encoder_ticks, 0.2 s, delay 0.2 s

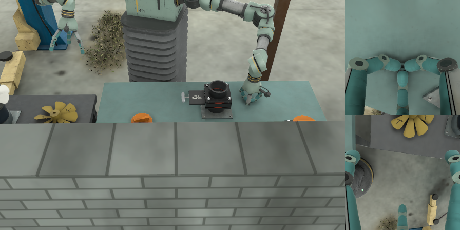R joints 85 65 -66 131 -145 128 -69, 431 -322 1073, 32 -9 -94, -9 -99 7, 142, tips 0 -82 147, 71 41 147, -71 41 147. L joints 52 85 -71 89 -118 85 -25, 362 590 863, 0 0 -100, 100 -7 0, 9, tips 0 12 132, 11 -6 132, -11 -6 132. Torso joints 396. Base. Camera 1559 534 1979, -66 -19 -73, -27 96 -1
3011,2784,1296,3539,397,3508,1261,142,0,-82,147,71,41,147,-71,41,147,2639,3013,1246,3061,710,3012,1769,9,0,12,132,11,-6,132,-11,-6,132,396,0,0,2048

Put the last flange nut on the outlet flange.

3011,2784,1296,3539,397,3508,1261,142,0,-82,147,71,41,147,-71,41,147,2713,3031,1302,3180,637,3186,1928,0,0,10,131,8,-4,130,-7,-3,129,396,0,0,2048
